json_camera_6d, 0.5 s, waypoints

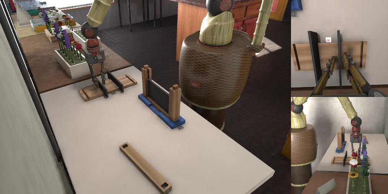R -249 -83 1158, 4 83 56, -85 33 -42, 29. Base. Camera 628, -4 -83 -56
{"arm": {"position": [-0.249, -0.083, 1.158], "rotation": [0.526, 0.456, -0.717, -0.849, 0.326, -0.416], "gripper": 0.029}, "base": [0.000, 0.000, 0.000]}

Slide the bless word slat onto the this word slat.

{"arm": {"position": [-0.250, -0.084, 1.159], "rotation": [0.526, 0.456, -0.718, -0.849, 0.327, -0.415], "gripper": 0.000}, "base": [0.000, 0.000, 0.000]}
